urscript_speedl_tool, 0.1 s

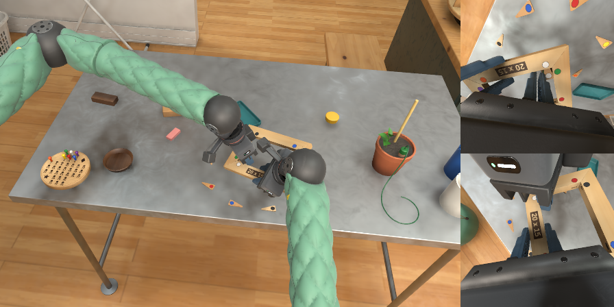R 100 761 578, -34 79 51, 50 -31 81, 30. L 67 762 633, 35 93 14, -48 5 88, 5. Camera 867, 2 76 65, 100 -2 0

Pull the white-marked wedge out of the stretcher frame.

speedl(in_tool([0.000, 0.000, 0.000, 0.00, 0.00, 0.00]), a=5) # right
rq_move(253) # right
speedl(in_tool([-0.039, -0.010, -0.005, 0.00, 0.00, 0.00]), a=5) # left
rq_move(218) # left
